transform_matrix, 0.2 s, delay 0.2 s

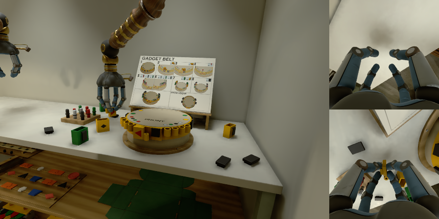R 635 -133 84, 1 0 -100, -99 -14 -1, 23, tips 0 -21 178, 19 1 177, 2 21 179, -24 0 179. L 641 519 215, 0 0 -100, 0 -100 0, 50, tips 0 35 179, 34 0 178, 0 -35 179, -35 0 179. Base. Camera -139 -578 303, 95 21 -25, 23 -97 4
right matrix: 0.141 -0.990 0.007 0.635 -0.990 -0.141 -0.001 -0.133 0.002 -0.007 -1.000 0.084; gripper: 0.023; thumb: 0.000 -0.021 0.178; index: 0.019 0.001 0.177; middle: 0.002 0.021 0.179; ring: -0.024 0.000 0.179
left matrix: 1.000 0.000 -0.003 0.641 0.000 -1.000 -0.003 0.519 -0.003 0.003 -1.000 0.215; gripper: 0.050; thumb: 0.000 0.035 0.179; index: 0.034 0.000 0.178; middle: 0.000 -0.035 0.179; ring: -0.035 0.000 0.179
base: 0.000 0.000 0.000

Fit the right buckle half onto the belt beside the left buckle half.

right matrix: -0.064 -0.998 0.001 0.584 -0.998 0.064 -0.001 -0.196 0.001 -0.001 -1.000 0.133; gripper: 0.007; thumb: 0.000 -0.009 0.172; index: 0.009 -0.001 0.172; middle: -0.005 0.004 0.170; ring: -0.005 0.001 0.169
left matrix: 1.000 0.000 -0.002 0.640 0.000 -1.000 0.000 0.519 -0.002 0.000 -1.000 0.216; index: 0.035 0.000 0.178; middle: 0.000 -0.035 0.178; ring: -0.035 0.000 0.178
